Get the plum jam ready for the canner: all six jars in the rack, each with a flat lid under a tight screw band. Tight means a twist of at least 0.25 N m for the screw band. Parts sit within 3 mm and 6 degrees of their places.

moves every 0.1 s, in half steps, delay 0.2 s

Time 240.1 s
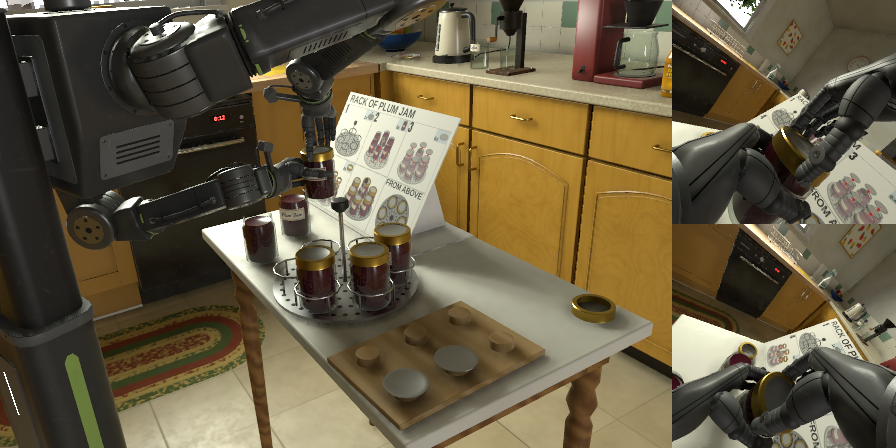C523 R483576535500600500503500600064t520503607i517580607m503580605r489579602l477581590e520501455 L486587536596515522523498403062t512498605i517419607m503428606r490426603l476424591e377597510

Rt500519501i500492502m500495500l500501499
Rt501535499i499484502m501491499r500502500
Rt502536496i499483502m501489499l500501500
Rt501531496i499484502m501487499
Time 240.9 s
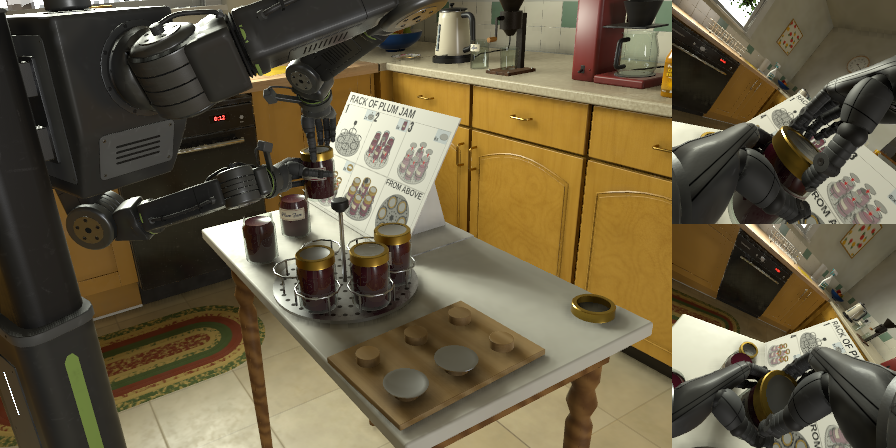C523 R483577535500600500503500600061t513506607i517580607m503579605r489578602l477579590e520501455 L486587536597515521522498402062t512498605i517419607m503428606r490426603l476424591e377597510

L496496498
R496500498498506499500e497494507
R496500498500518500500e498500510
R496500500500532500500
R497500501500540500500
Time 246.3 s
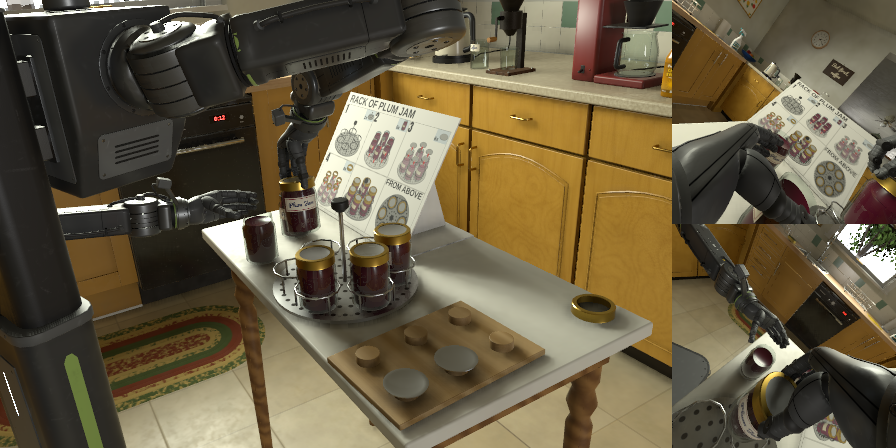C523 R474583509503599490443510581061t513505606i518579607m503578606r489575602l477578590e524508438 L443604531596515478478501402081t513510603i518411604m503410605r489410602l476412586e328585492

R483508464495460498500 L476546505500506500500e519502478
R478516446495448498500 L488540501e516506494
R472526429493440497500r500496500 L501532498e517508501
R475536437495448496500e503528497 L508522497
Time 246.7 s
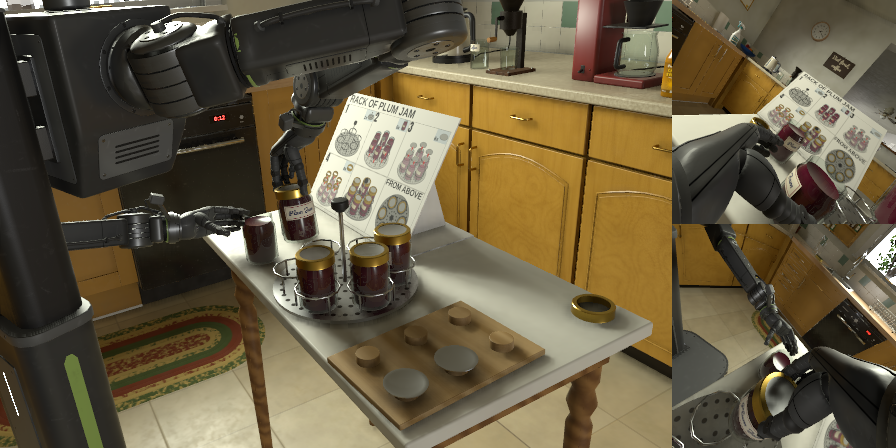C523 R472585503506599488427513567061t513505606i518579607m503578605r489576602l477578590e524509437 L438613532595517475474500403081t513510603i518411604m503410605r489410602l476412586e335584476

R482542457496466498500r500498500e504538500
R491534481t501534495r500503500e502538501
R494520493498494499500 Le498504504
Rm501488499r501500500
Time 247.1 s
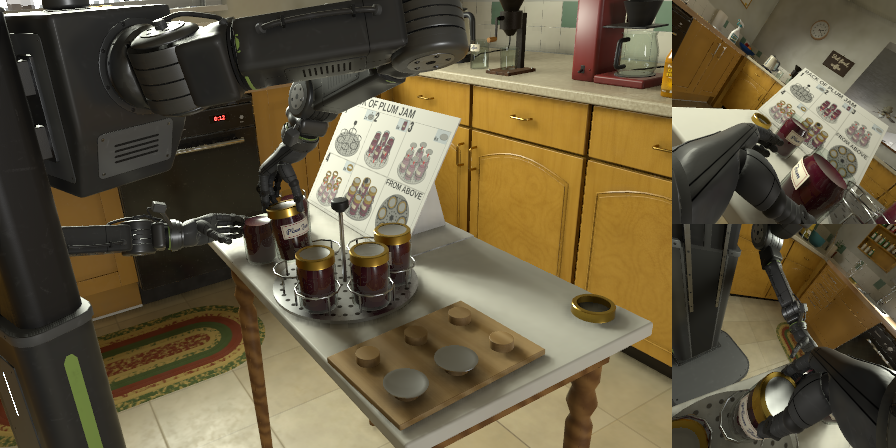C523 R469591494511599488412515546061t513505606i517579607m503578605r489575602l477578590e525513436 L439616531595517475474500403081t513510603i518411604m503410605r489410602l476412586e338585475

Rr500496500
hold
R498496499r500499500
Rr500502500
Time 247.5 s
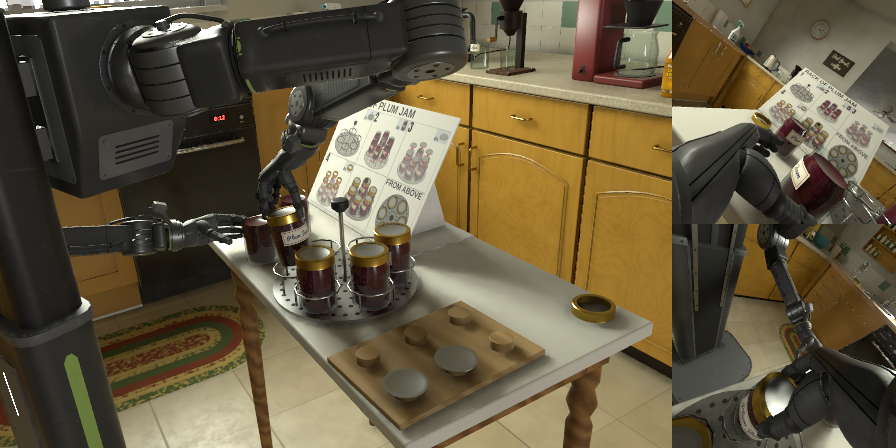C523 R469593494511599487412515544061t513505606i517579607m503578605r490575602l477578590e525515437 L439616531595517475474500403081t513510603i518411604m503410605r489410602l476412586e338586476

hold
R497494501r500499500
Rt500533495r500496500
R497494501
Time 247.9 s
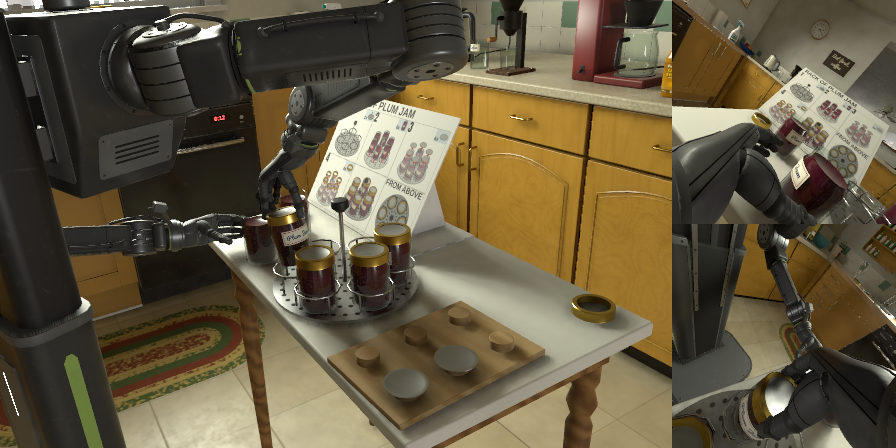C523 R469593494511599487412515544061t513505606i517579607m503578605r489576602l477578590e525515437 L439617531595517475474500403081t513510603i518411604m503410605r489410602l476412586e338586476

Rr500501500
Rt501534495r500503500
Rr500501500
Ri500489501r500496500
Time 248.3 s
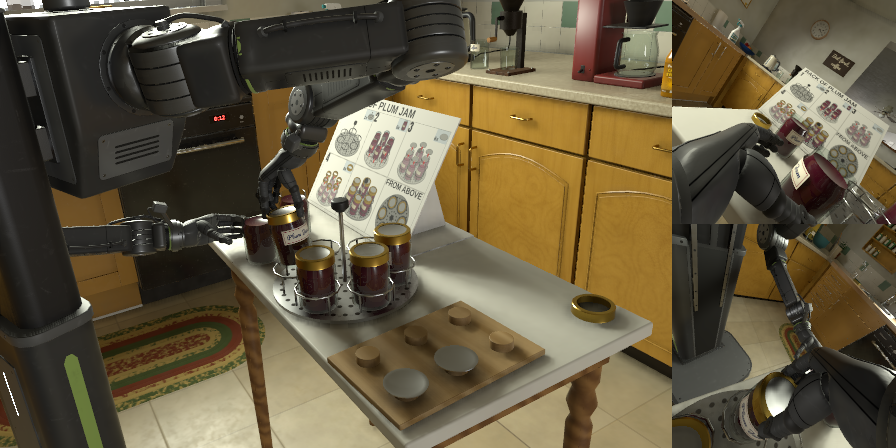C523 R469592494511599487412515544061t512505606i517579607m503578605r489576602l477578590e525515437 L439616531595517475474500403081t513510603i518411604m503410605r489410602l476412586e338586476

hold
Rr500498500
Rr500502500
R498498499500498500500
R499502497499498502500r500499500
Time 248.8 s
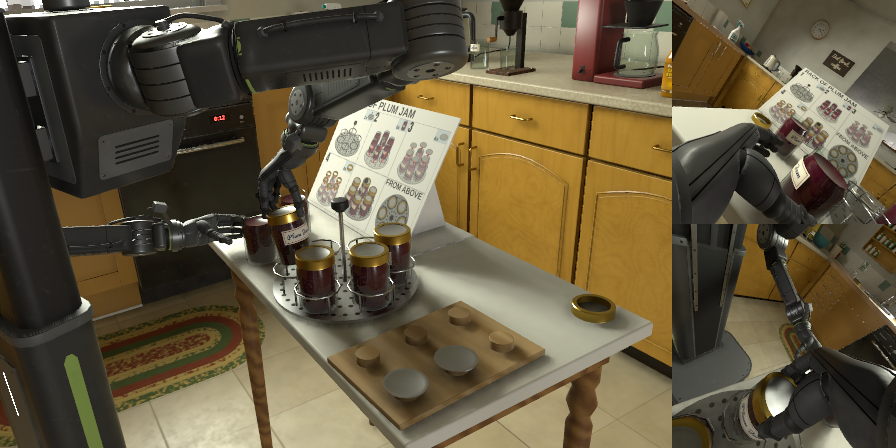C523 R469592494511599487412515544061t512505606i518579607m503578605r489575602l477578590e525515437 L439616531595517475474500403081t513510603i518411604m503410605r489410602l476412586e338586476

R498506495497498503500t502533495r501496500
R497510497
R496510498i499489501r500501500
R494508504
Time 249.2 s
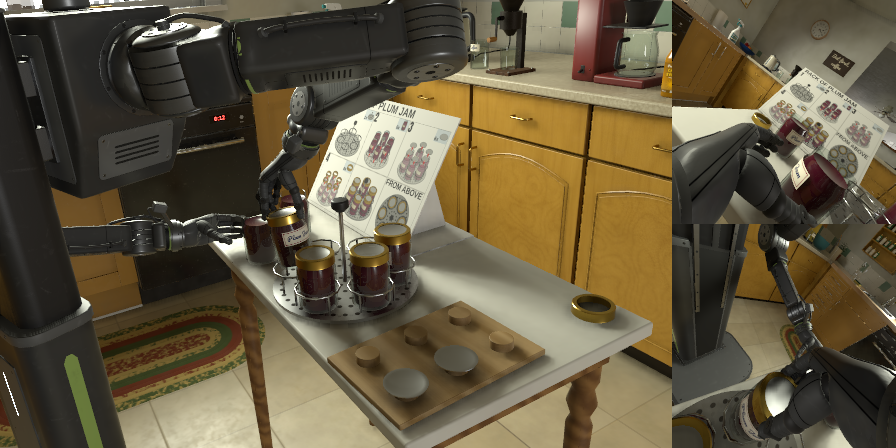C523 R469593494510599487411515543061t513505606i518579607m503578605r490575602l477578590e525516437 L439616531595517475474500403081t513510603i518411604m503410605r489410602l476412586e338586476

R490504507500500500500
R490500507502500501500r500497500
R497500501507500505500
R502500495509500508500
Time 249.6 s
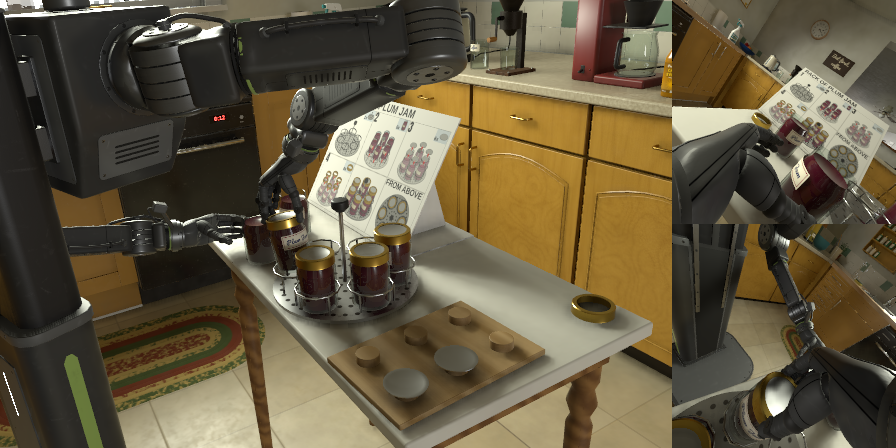C523 R468595494509599486411515543061t513505606i518579607m503578605r489576602l477578590e525517438 L439616531595517475474500403081t513510603i518411604m503410605r489410602l476412586e338586476

R507502488513500510500t502534495r500502500
R509502489512500512500
R507504488510500511500i499489501r500501500
R509504489509500508500r500496500
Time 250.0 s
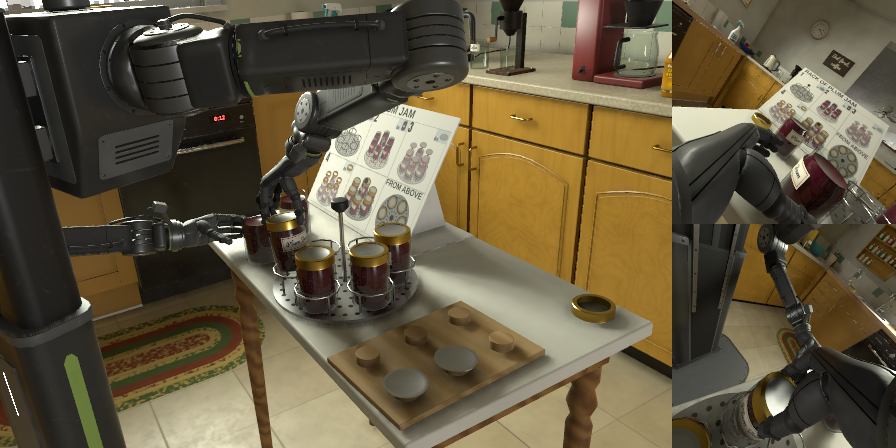C523 R469595494505599491410509544061t513505606i518579607m503578605r489576602l477578590e525518435 L439616531595517475474500403081t513510603i518411604m503410605r489410602l476412586e338586476

R509504489509500508500
R507506488508500506500r500498500
R507508490507500505500r500503500
R505510493505500504500
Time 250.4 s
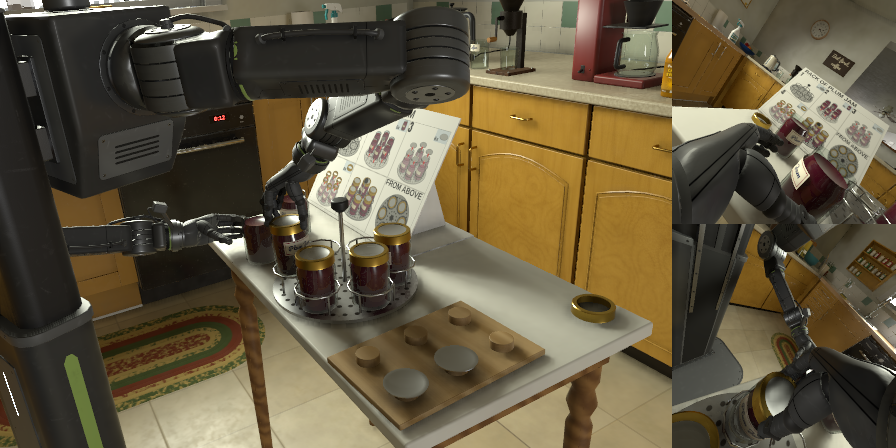C523 R470597492500600496410502544061t513505606i518579607m503578605r489575602l477578590e525521429 L439617531595517475474500403081t513510603i518411604m503410605r489410602l476412586e338586476

R502510496r501499500
R499510497r501496500
R498512499
R496512498r500499500
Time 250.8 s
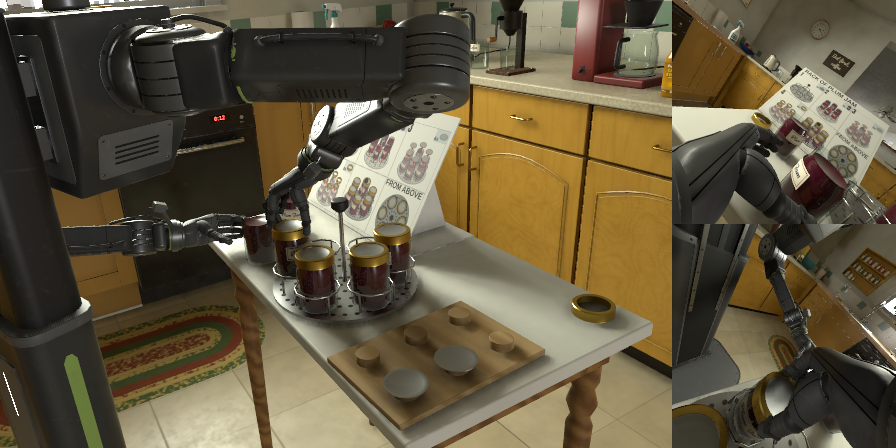C523 R471599491497600498410498544061t513505606i518579607m503578605r490576602l477578590e524523425 L439617531595517475474500403081t513510603i518411604m503410605r489410602l476412586e338586476

R496512498r500501500
R496512498
R498512499r500499500
R498512499r500497500
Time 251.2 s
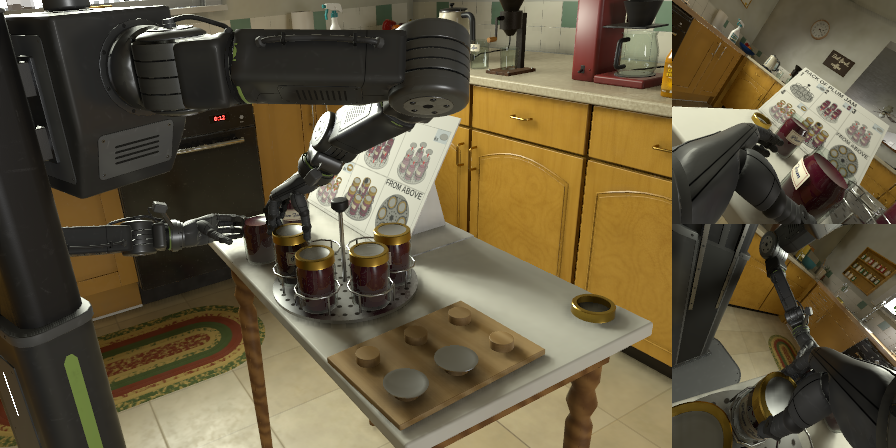C523 R471601491497600498410498544061t513505606i518579607m503578605r490576602l477578590e524524426 L439617531595517475474500403081t513510603i518411604m503410605r489410602l476412586e338586476

R497510501
R497508501r500501500
hold
R498502499
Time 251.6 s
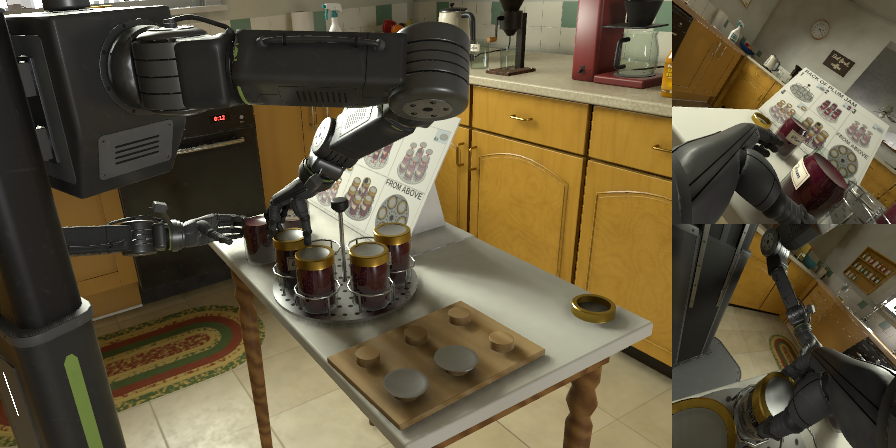C523 R471603491497600498410498544061t513505606i518579607m503578605r490575602l477578590e525525426 L439617531595517475474500403081t513510603i518411604m503410605r489410602l476412586e338586476

Rr500497500
R498502499
hold
Rr500502500
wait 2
Rr500496500
hold
Ri499490501r500498500
Rr500503500
hold
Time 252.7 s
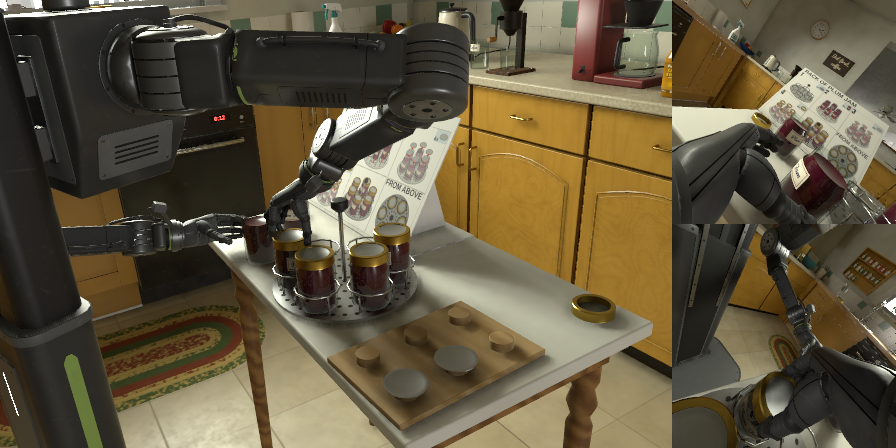C523 R471604491497600499410498544061t513505606i518579607m503578605r489576602l477578590e525525427 L439616531595517475474500403081t513510603i518411604m503410605r489410602l476412586e338586476

Rt501534495r500499500
Rr500496500
hold
Rr500501500
hold
hold
Rr500498500
hold
hold
Rr500501500
hold
hold
Rr500498500
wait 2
Rr500501500
R498500499t500517500i500495501m500494500 L511498494
R498498499t500499500i500501500m500499500r500499500 L533498484500502500500e503510523
R498496499m500501500r500501500l500501500 L556498477e507518538
Rr500501500 L569500472500504500500e513524550
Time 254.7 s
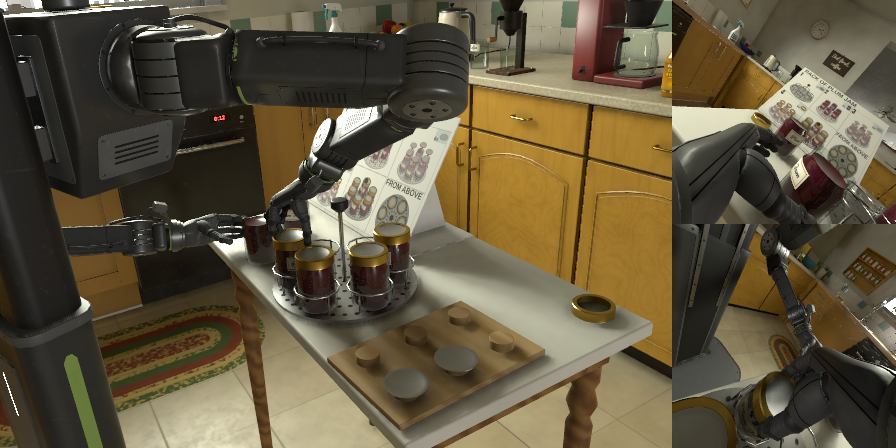C523 R471604491497600498410498544062t513505606i518579607m503579605r489576602l477578590e525525427 L440616531595517475474500403081t513510603i518411604m503410605r489410602l476412586e338586476

R498482499r500501500 L568500475e522524545
R498458499m500499500 L557500479e523518532
R503444493500502500500t500502500 L540498485e520512520
R511446481500506500500i500499500 Le513506510
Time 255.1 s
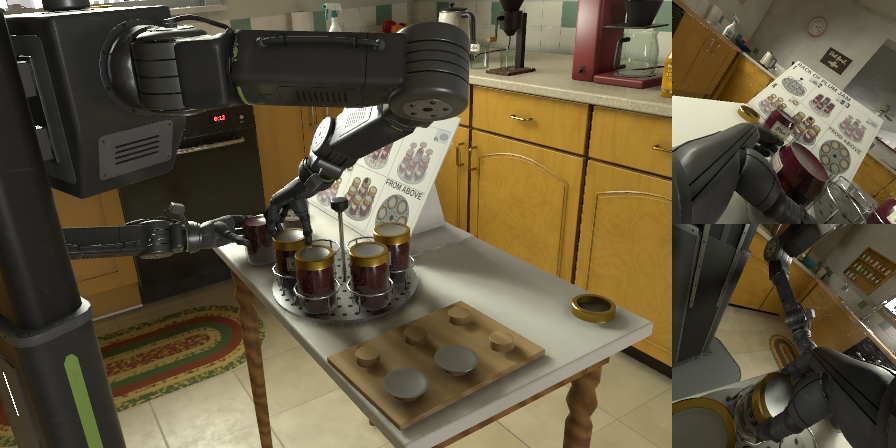C523 R471602491497600498410498544065t513503606i518580607m503580605r489576602l476579590e525525426 L450616527595517473473500404081t513510603i518411604m503410605r489410602l476412586e340589481

R529460454500518500500t500496500i500501500m500504500r500505500l500502499
R555474419500534500500t499493499i500503499r500508500l500506497
R580484389501554498500t500493499m501504500l500505498
R598492366501570498500t500495499i500502499
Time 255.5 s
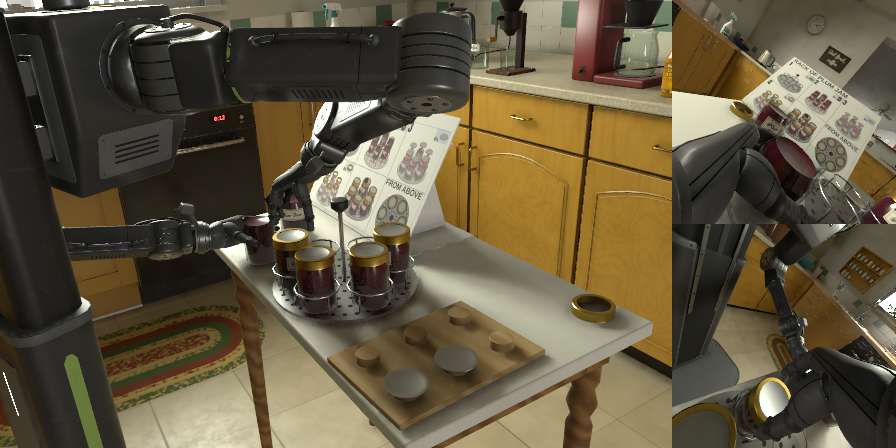C523 R474595487497600499412498548066t513502606i518580607m503581605r489579603l476580590e523522419 L454616526595517473472500404081t513510603i518411604m503410605r489410602l476412586e342590484

R609500356499586497500t500497499
R616506350499596497500
R621514350497604497500
R624518352497608497500t500499500e330504390
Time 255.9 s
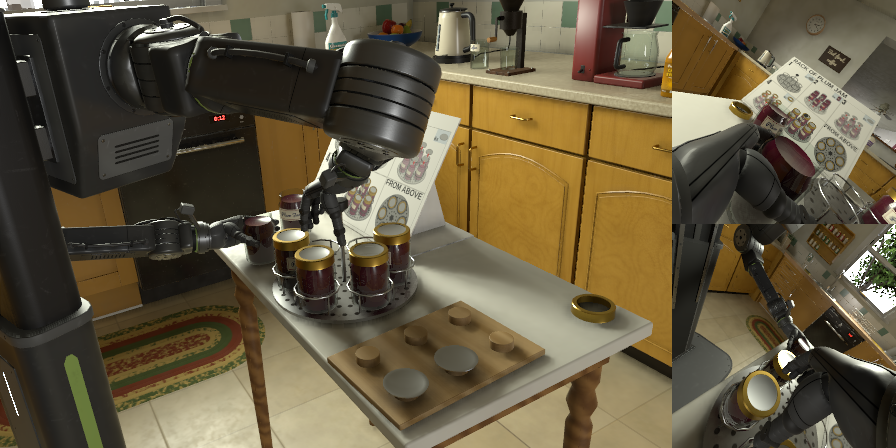C523 R490594468497600501436497577075t513496605i518583606m504584605r489584602l476584588e508524387 L454616525595517473472500404081t513510603i518411604m503410605r489410602l476412586e342590484

R626526352495608498500t500499500i500501500e357502424 L499500502
R629532356496606498500e388504451
R629542360496600498500e423504471
R631556366497590497500e456512485
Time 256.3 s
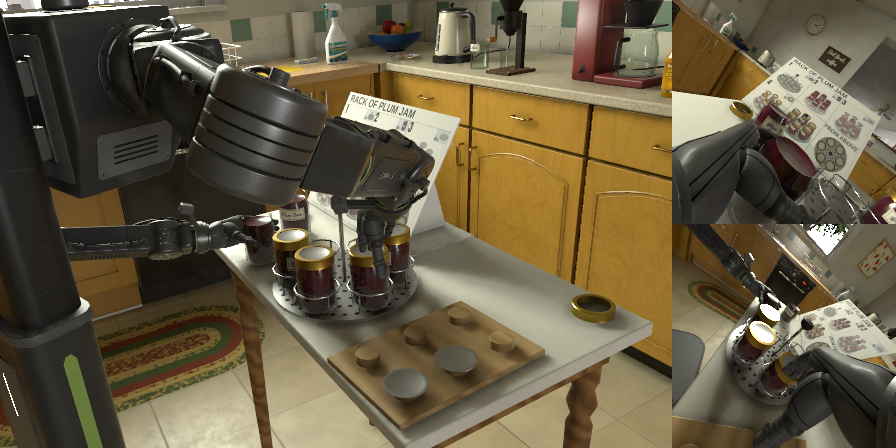C523 R509596446498600501487499599076t513495605i518584606m504584605r489584602l477584588e482525366 L454616526595517473472500404081t513510603i518411604m503410605r489410602l476412586e342590484

R614566384495576496500e485514495
R586576413497556497500
R555568445497536497500
R530546472
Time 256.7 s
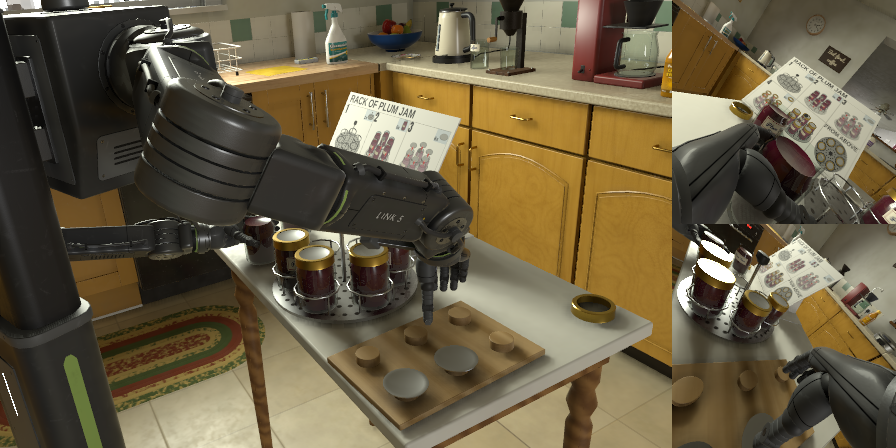C523 R526603429499600501529499596076t513495605i518584606m504584605r489584602l477584588e472527363 L454616526595517473472500404081t513510603i518411604m503410605r489410602l476412586e342591484

hold
hold
R500502500498502499500
hold
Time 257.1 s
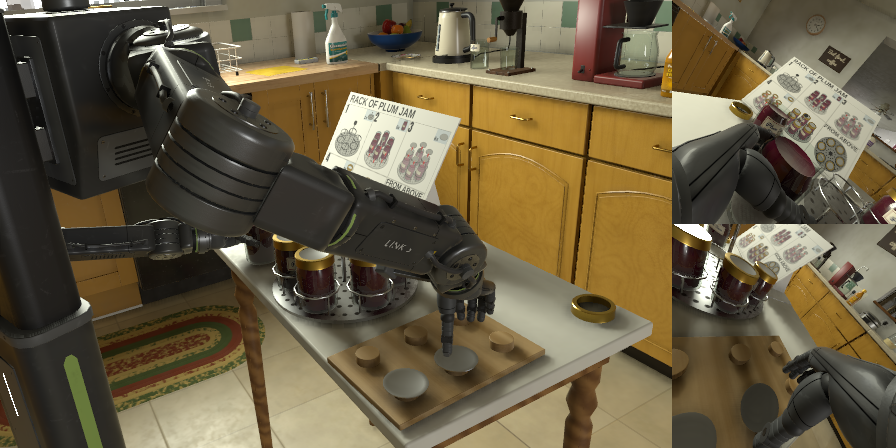C523 R533612422500600500543500590076t513495605i518584606m504584605r489584602l477584588e474530363 L454616526595517473472500404081t513510603i518411604m503410605r489410602l476412586e342591484

hold
hold
hold
hold
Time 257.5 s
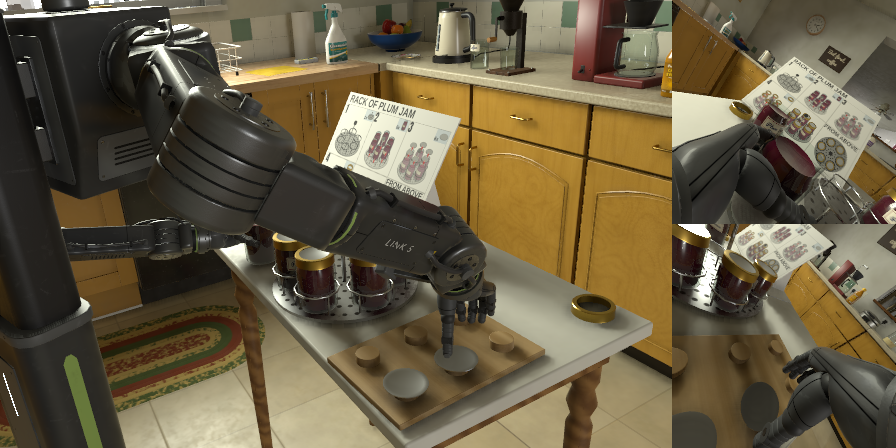C523 R534612422500600500544500590076t513495605i518584606m504584605r489584602l477584588e475529363 L454616526595517473472500404081t513510603i518411604m503410605r489410602l476412586e342591484

hold
R499500502 L498502504
hold
hold
R499500502
hold
R499500502
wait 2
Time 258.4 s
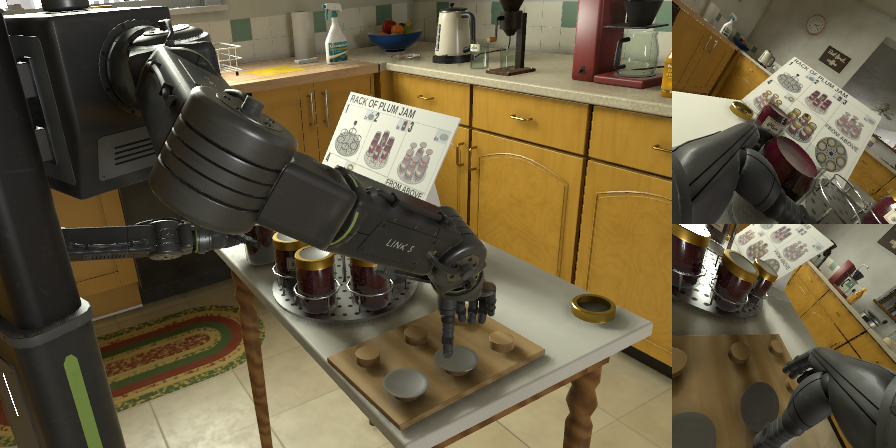C523 R534613422500600500544500590076t513495605i518584606m504584605r489584602l477584588e475529364 L454617526595517473472500404081t513510603i518411604m503410605r489410602l476412586e342591484

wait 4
R499518502 Lt500497501i500503501m500501500r501501500l500501500
R499538502 Lt500489502i500510502m500505500r501505500l500504502
R499554502 Lr500505500l500503502
R499558502 Lt500497501i500507501m500504500r500504500
R499550502 Li500504500m500504500r500504500
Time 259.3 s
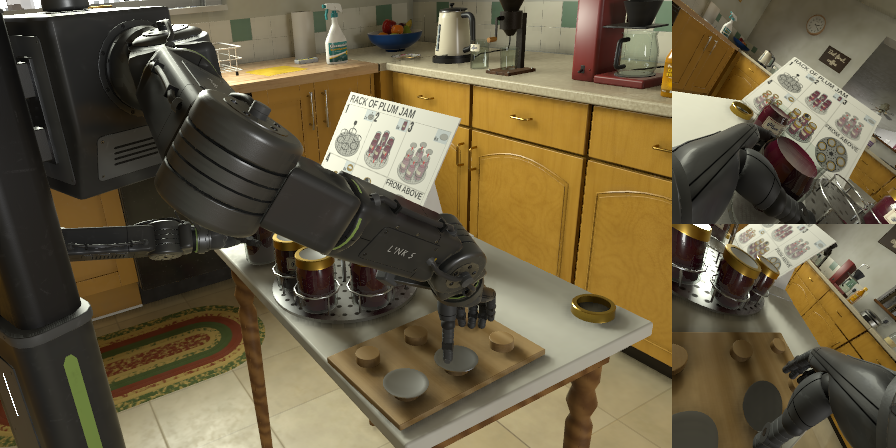C523 R534616422500600500544500590076t513495605i518584606m504584605r489584602l477584588e476530364 L454617526595517473472500404077t513505604i518417605m503413605r490413602l476414587e342591484

R499540502 Li500504500m500505500r500504500l500503501
Lt500501500r500504500l500504502
Li500504500m500505500r500504500l500502501
R499504502 Lm500505500r500504500l500502501
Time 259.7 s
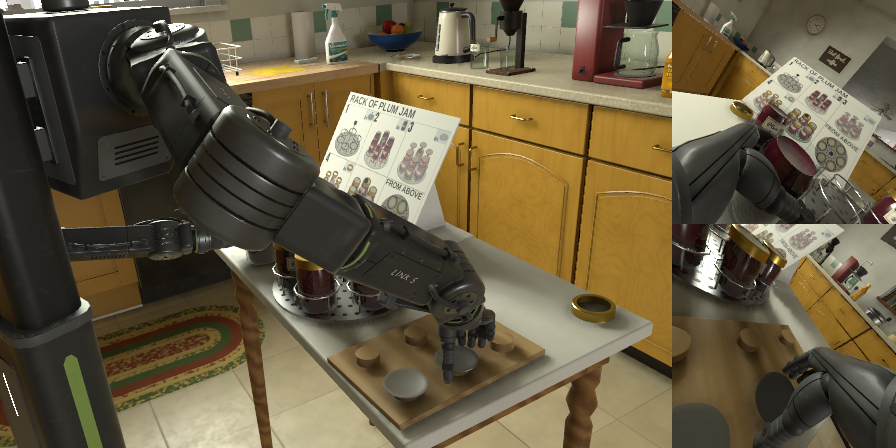C523 R534624422500600500544500590076t513495605i518584606m504584605r489584602l477584588e479534366 L454617526595517473472500404071t513505605i518423606m503419605r490418602l476417588e342591484

Li500504500m500505500r500504500l500503501
Li500498500m500505500r500504500
Lm500505500r500504500l500503501
Lm500505500r500504500l500507502
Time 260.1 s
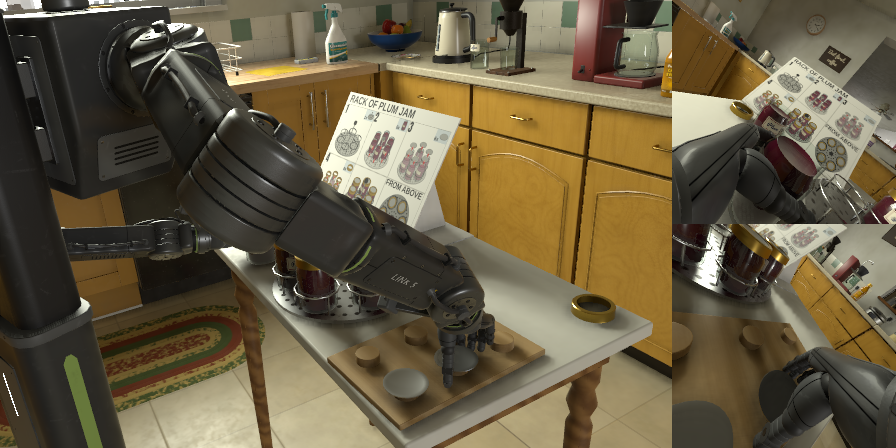C523 R534625422500600500544500590076t513495605i518584606m504584605r489584602l477584588e479535366 L454617526595517473472500404068t513506604i518426606m503425605r490423602l477421590e342591484

Lt500491502i500503500m500502500r500501500l500507502
Rt500502500i500498500m500497500r500498500l500498501 Lt501471502i499514500m500506499r500503500
Rt500508500i500493500m500492500r500493500l500493503 Lt502453497i499522498m500511498r500505500l501503501
Rt500511500i500489500m500488500r500489500l500489503 Lt502451493i499523497m500514497r500507500l501504501
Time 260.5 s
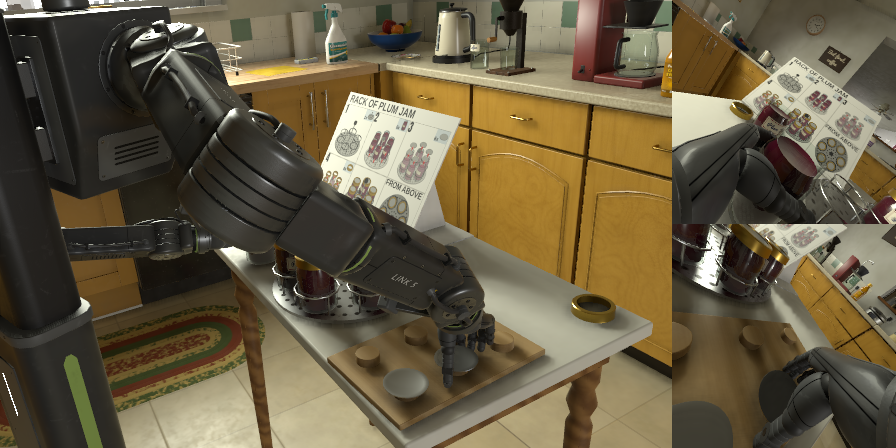C523 R534625422500600500544500590076t513495605i518584606m504584605r489584602l477584588e479535366 L454617526595517473472501404066t513505605i518426606m503427606r490425602l476425591e342591484

Rt500510500i500490500m500488500r500489500l500489502 Lt501455493i500524497m500515497r500508500l501506501
Rt500509500i500491500m500495500r500491500l500495500
Rt500499500i500502500m500495500r500496500 Lt499460494
Rt500501500i500502500m500501500r500497500l500500499 Lm501515497l501506501
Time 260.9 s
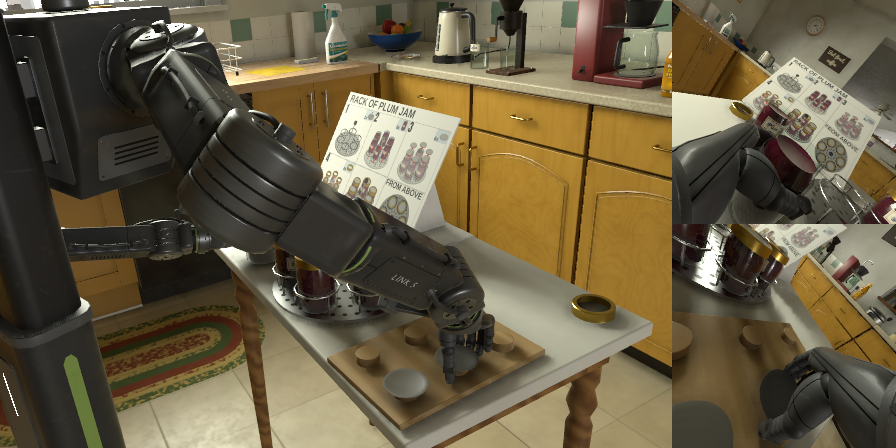C523 R534625422500600500544500590053t513506605i518573606m504571605r489572602l477570593e479535366 L454616526595517473472501404056t515495605i517427605m503427606r489425602l476425591e342591484

hold
Ri500499500m500501500
hold
Lt498460493r501508499l501507502
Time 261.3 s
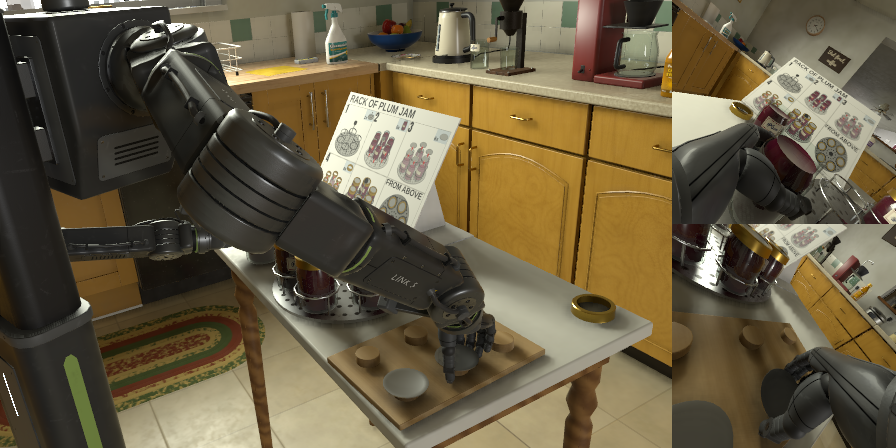C523 R534625422500600500544500590054t513506605i518574606m504571605r489568603l477570591e479535366 L454616526595517473472501404056t515496605i518427605m503427606r489425602l476425591e342591484

Rr500499500l500499500
hold
Rt500501500
Lt497460494r500509500l501506501
R499496502 L499498502
R499482502t500502500 L499482502
R498468504 L502464501
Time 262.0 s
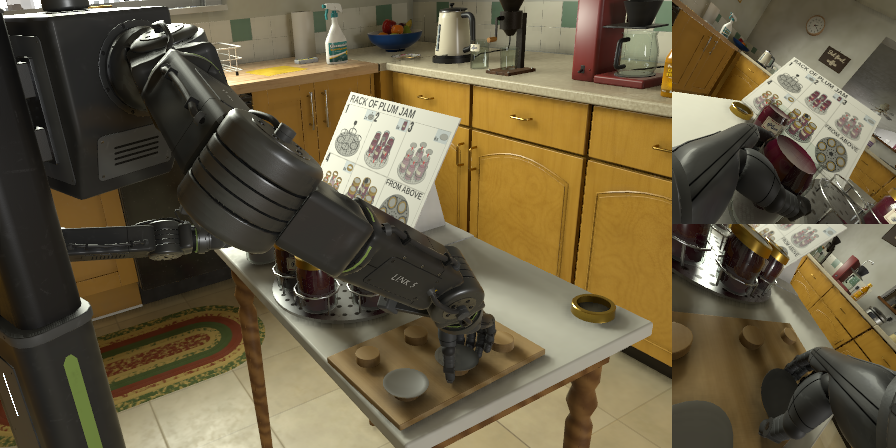C523 R534625422500600500544500590053t513507605i518574606m504570605r489567603l477569591e479535366 L454616526595517473472501404056t514496605i518428605m504427606r490426602l476425591e342591484

R496458509i500498500 L508446501
R494454519m500499500 L522432501499506497500
R489444545e513464501 L547416503499530497500
R484432576r500499500e527456508 L570408509501558498500
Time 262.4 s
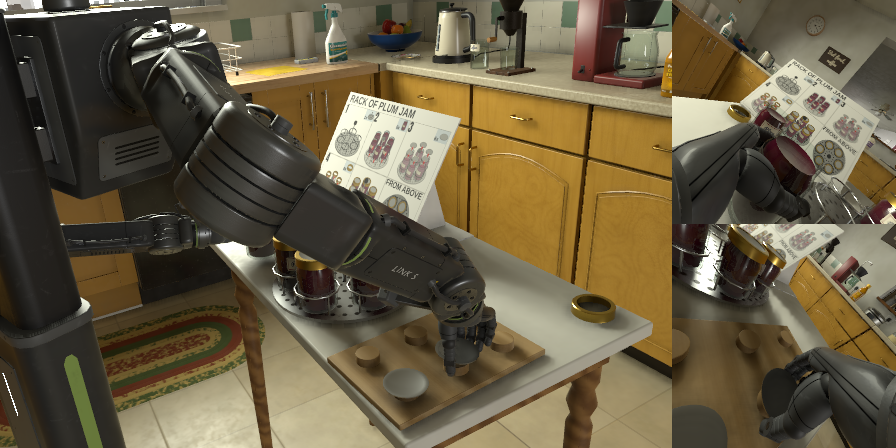C523 R534622423500600500544500590052t513507605i518574606m504570605r489567603l477569591e479533366 L455613526595517473472501404056t512496605i518428605m503427606r489426602l476424591e339591489

R477426608502500501500l500499501e536464513 L580420518501582503500
R472426628e540480518 L575438529502594505500
R466430636l500499500e542504523 L571450538502600505500
R462432636e549516528 L570452544503602503500e653338723
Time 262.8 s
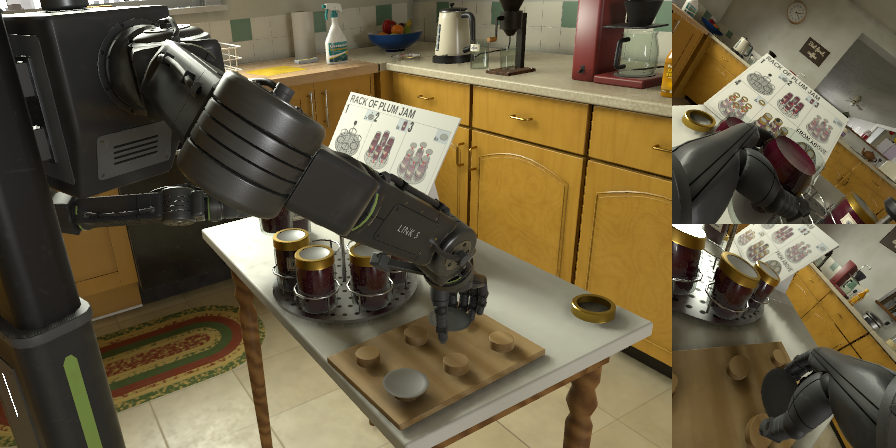C523 R532612431500600499544501590052t513507605i518573606m504569605r489567603l477569591e481527366 L465599525586514452451502413056t512496605i517428605m503427606r489426602l476424591e341589526

R459434637e566510540 L574450546503600503500e675344663
R453432646e590494559 L579448550504594502500e683364605
R447430656e609482581 L573452547504578502500
R440428661 L551464533504554502500
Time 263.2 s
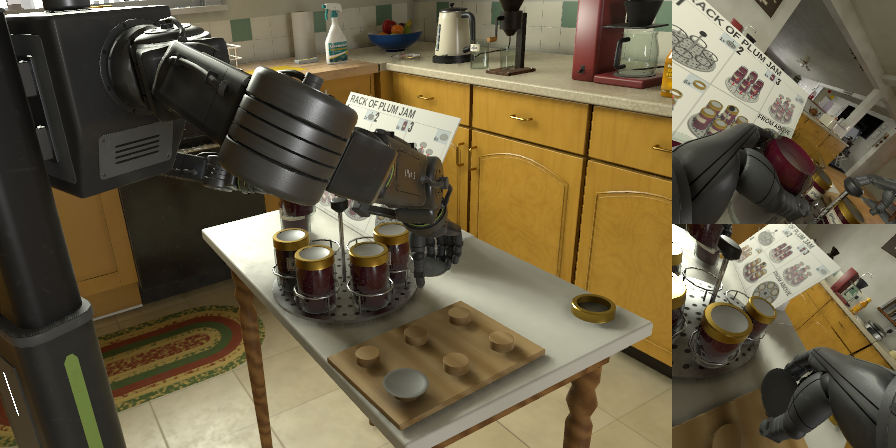C523 R527602453500600499544501590052t513507605i518573606m504569605r489567603l477568592e489527370 L475593528550515414413501450056t512496605i517428605m503427606r489426602l476424591e362569563

R433426663 L527476518
R427426660
R423426659
R420426657
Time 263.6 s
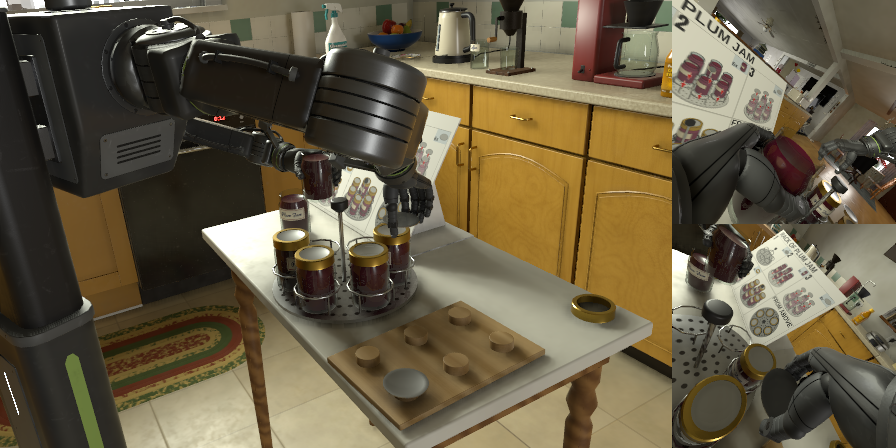C523 R519591477500600499544501590052t513507605i518573606m504569605r489567603l477568591e506525384 L484587533518516403402501482056t512496605i517428605m503427606r489426602l476424591e383557570

R417426654e574444694 L498496499502500501500
R412424651
R407422647
R400422642e504430699
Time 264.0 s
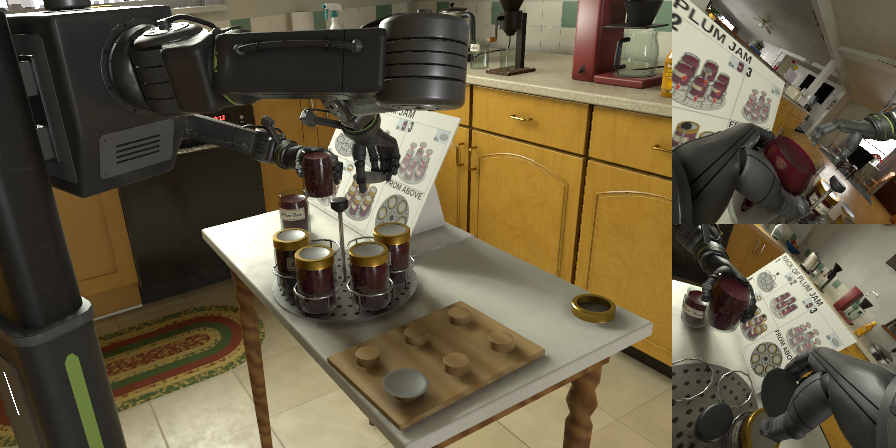C523 R507580501500600500544500590052t513507605i518573606m504569605r489567603l477568591e521519411 L484587534516517403401500484056t512496605i517428605m503427606r489426602l476424591e384556570

R399424635e487432684 Lt500460494r501508499l501507502
R409432617e475440657
R424444593
R449464556
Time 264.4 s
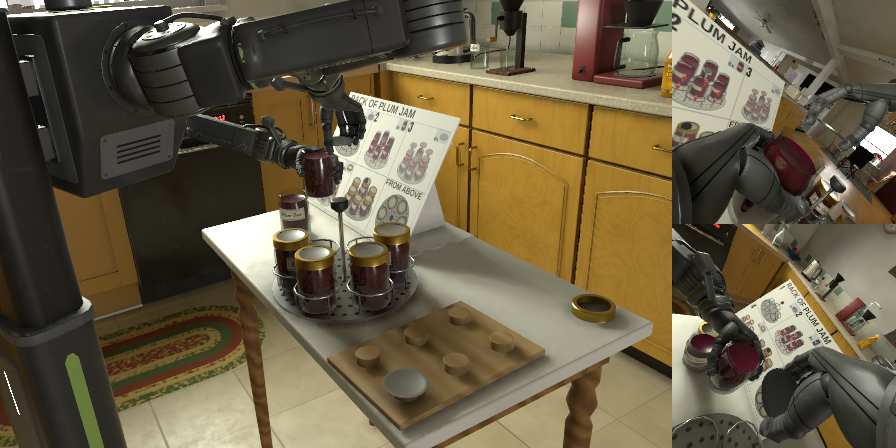C523 R493569524500600500544500590052t513507605i518573606m504569605r489567603l477568591e524508441 L484587534516517403401500484056t512496605i517428605m503427606r489425602l476424591e384556570

hold
hold
hold
R498498499
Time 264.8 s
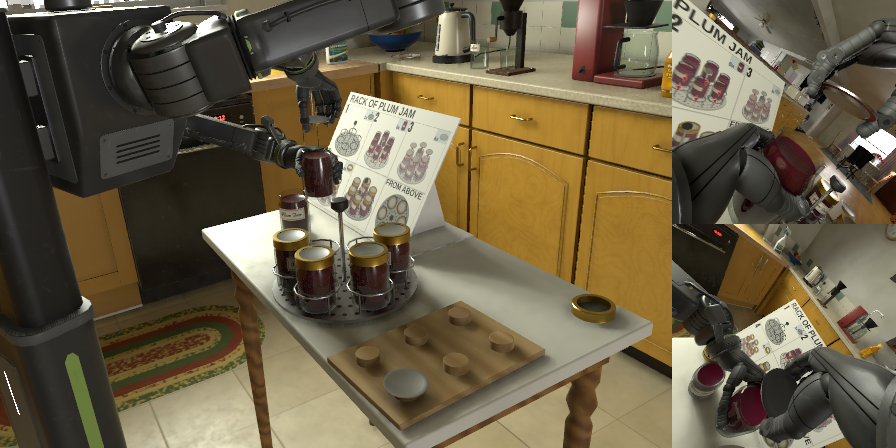C523 R484562536500600500544500590052t513507605i518573606m504569605r489567603l477568591e520503456 L484587534516517403401500484056t512496605i517428605m503427606r489425602l476424591e384556570

hold
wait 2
R498500495 L499496497
L498496495
hold
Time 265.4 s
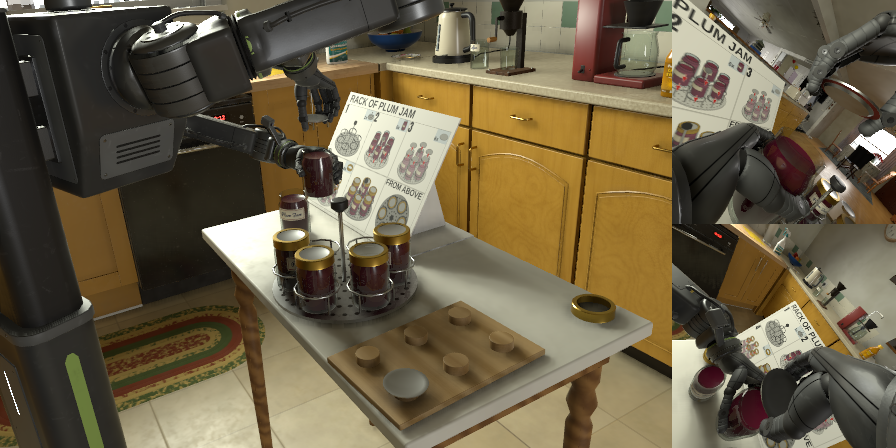C523 R483562536500600500544500590052t513507605i518573606m504569605r489567603l477568591e520502457 L484587534516517403401500484056t512496605i517428605m503427606r489425602l476424591e384556570

R499498497
hold
hold
R498526499
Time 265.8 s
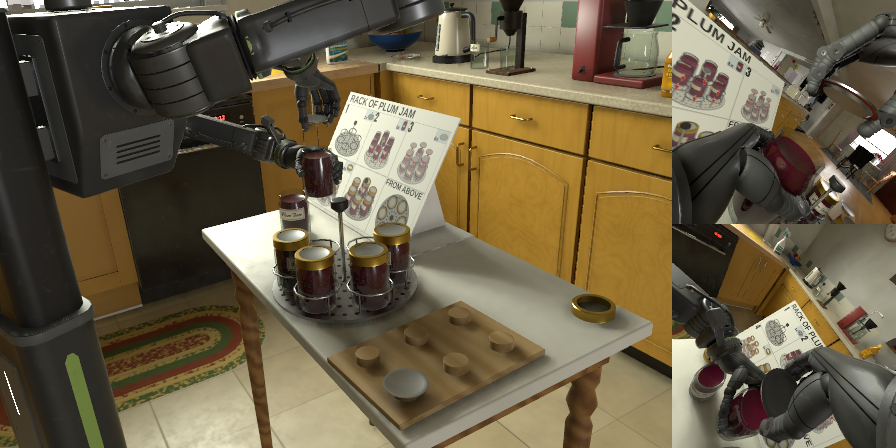C523 R483562536500600500544500590052t513507605i518573606m504569605r489567603l477568591e520503456 L484586533516517403401500484056t512496605i517428605m503427606r489425602l476424591e384556570

R498550499t501502500
R498564499 Lt501460494r501509500l502506501
R498556499
R498538499500500500500t500502500i500498500m500499500
hold
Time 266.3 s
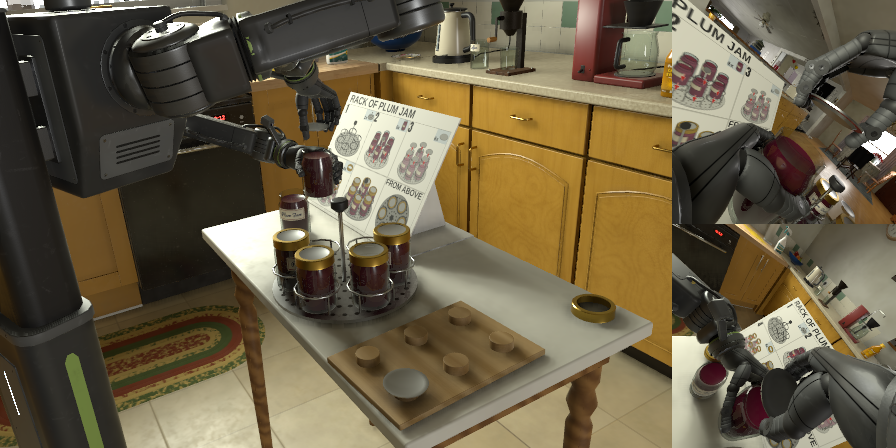C523 R483567536500600500544500590051t513507605i518574606m504569605r489567603l477568591e520506457 L484586533516517403401500484056t512496605i517428605m503427606r490425602l476424591e384556570

Rr500499500
hold
hold
R499500497 Lm500515497l501507502
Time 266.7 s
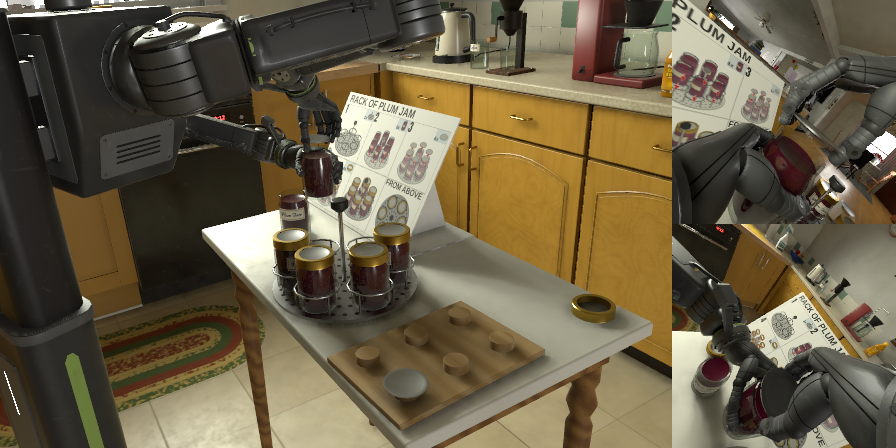C523 R483572536500600500544500590051t513507605i518573606m504569605r489566603l477568591e521509458 L484586533516517403401500484056t512496605i518428605m503427606r490426602l476424591e384556570

Rt500501500i500499500
R499502497t500499500i500501500m500501500r500501500
R498502499t500498500i500502500m500502500r500502500l500502500
R498506499t500498500i500502500m500503500r500503500l500503500
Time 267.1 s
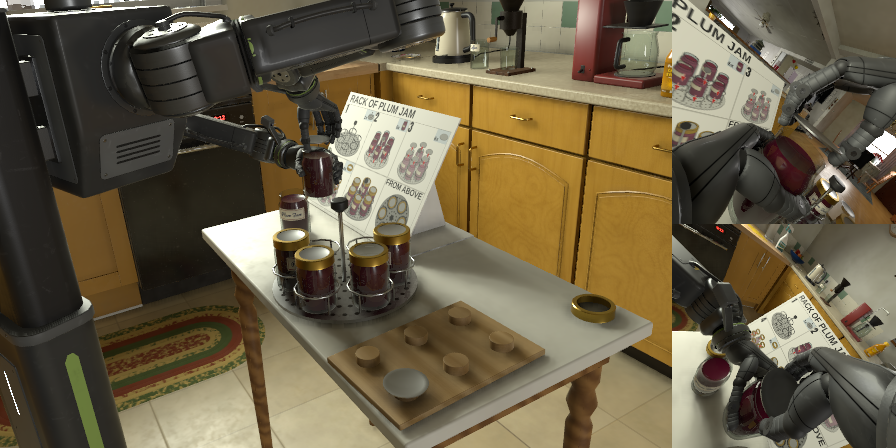C523 R483572536500600500544500590051t513507605i518573606m504569605r489566603l477568591e521509458 L484586533516517403401500484056t513496605i517428605m503427606r490426602l476424591e384556570

R498508499t500497500i500503500m500503500r500503500l500504500
R498510499t500494500i500506500m500507500r500507500l500506500 Ll502506501
R498508499t500493500i500507500m500510500r500513500l500511497e497498507
Ri500504500e498498505
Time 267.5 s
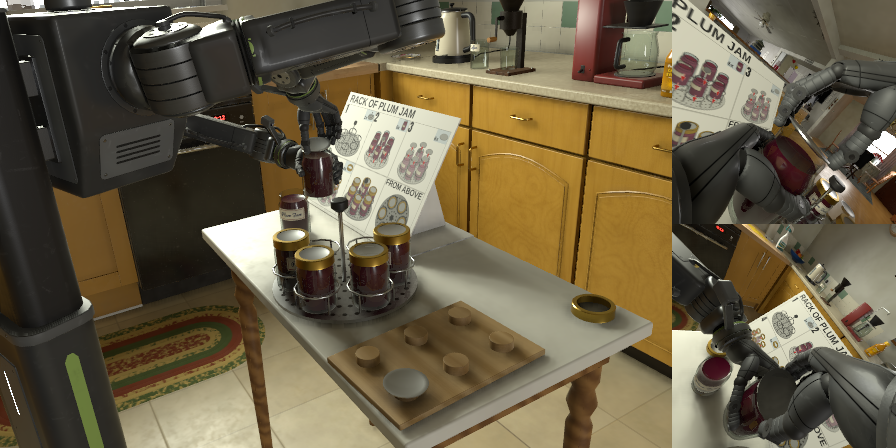C523 R483574536500600500544500590057t513504605i518577606m504572605r489569603l477572592e521510458 L484586533516517403401500484056t513496605i517428605m503427606r490426603l476424591e384556570

Rt500497500i500500499
Ri500499500
Rl500501500
hold
hold
